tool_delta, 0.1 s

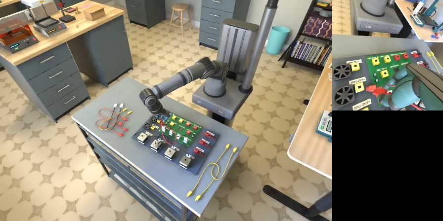R -71 814 695, -33 93 18, 94 33 1, 3, tips 13 28 104, 14 50 105, 5 37 56. Base. Camera 1758, -4 73 68, 100 5 0

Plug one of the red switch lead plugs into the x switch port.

R498500495500500500497t501512496i502487496m500500499 B500500500
